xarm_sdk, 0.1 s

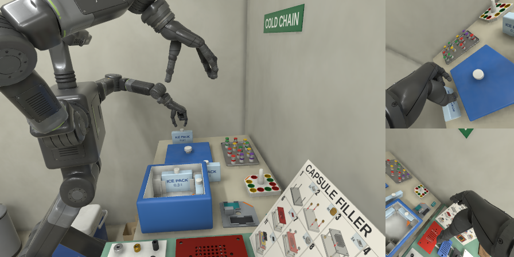R 376 -300 530, 0 0 -100, 100 0 0, 96, tips 15 -12 123, 21 106 124, 4 106 125, -13 107 122, -28 104 102. L 442 316 168, 0 1 -100, -97 22 0, 21, tips 15 -22 124, 15 -72 126, 6 -44 74, -10 -40 66, -22 -39 59. Base. Camera 235 -920 628, 20 91 -36, 97 -24 -6
right.set_servo_cartesian([376.2, -300.4, 530.2, 179.9, 0.2, 90.0])
right.set_gripper_position(850)
right.move_thumb(15.0, -12.0, 123.1)
right.move_index(21.1, 105.6, 124.2)
right.move_middle(4.0, 106.3, 125.3)
right.move_ring(-12.5, 106.7, 121.6)
right.move_little(-28.1, 104.4, 102.2)
left.set_servo_cartesian([441.9, 316.3, 168.3, -179.9, 0.8, -103.0])
left.set_gripper_position(183)
left.move_thumb(14.9, -22.1, 124.4)
left.move_index(15.3, -71.8, 125.9)
left.move_middle(6.2, -43.8, 74.4)
left.move_ring(-9.9, -40.3, 65.9)
left.move_little(-21.5, -39.2, 59.4)
base.move(0.0, 0.0, 0.0)

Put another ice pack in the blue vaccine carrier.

right.set_servo_cartesian([376.5, -300.4, 529.9, 180.0, 0.1, 90.0])
right.move_thumb(14.9, -12.0, 123.1)
left.set_servo_cartesian([454.7, 368.6, 158.1, -179.8, 0.4, -103.2])
left.set_gripper_position(181)
left.move_thumb(14.9, -22.3, 124.4)
left.move_index(15.3, -70.6, 125.8)
left.move_middle(6.1, -44.0, 74.6)
left.move_ring(-9.9, -40.6, 65.2)
left.move_little(-21.0, -39.1, 59.5)
base.move(0.0, -0.1, 0.0)
